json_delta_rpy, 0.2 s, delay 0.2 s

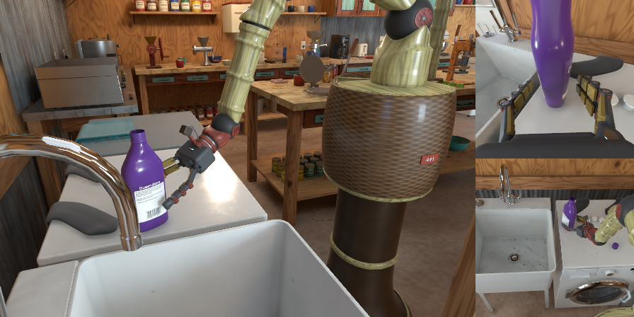R 90 -771 72, 40 -79 -47, -89 -45 1, 97. Camera 832 -795 463, -88 29 -38, 32 95 -1

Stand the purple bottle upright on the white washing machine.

{"arm": {"position": {"x": -14.0, "y": 27.2, "z": 16.5}, "grip": 0.80}}
